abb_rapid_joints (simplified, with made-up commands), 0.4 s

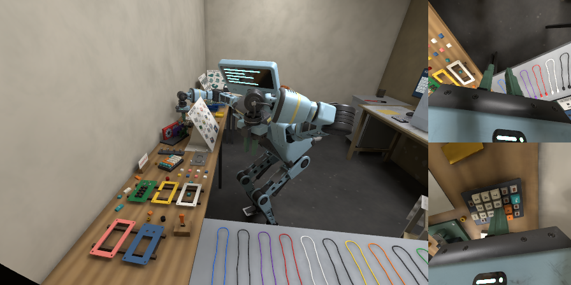R joints 142 82 -102 84 -88 95 -56, 473 -597 51, -1 0 -100, 84 -53 -1, 0. L joints 19 121 41 105 124 -100 53, 433 383 252, -1 0 -100, -34 94 0, 26. Torso joints 244. Base. Camera 826 962 645, -33 -82 -46, -93 38 -1
T_ROB_R: MoveAbsJ [142.5,81.8,-101.5,84.0,-88.3,94.7,-55.6], v10, fine, tool0;
T_ROB_R: g_MoveTo 0.0;
T_ROB_L: MoveAbsJ [18.9,121.1,40.6,104.6,124.4,-100.1,53.5], v10, fine, tool0;
T_ROB_L: g_MoveTo 25.7;
Set_torso [244.0];
Set_base [0.0,0.0,0.0];

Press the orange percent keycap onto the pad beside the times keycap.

T_ROB_R: MoveAbsJ [147.9,82.0,-94.0,82.9,-85.7,104.0,-48.3], v200, fine, tool0;
T_ROB_R: g_MoveTo 26.0;
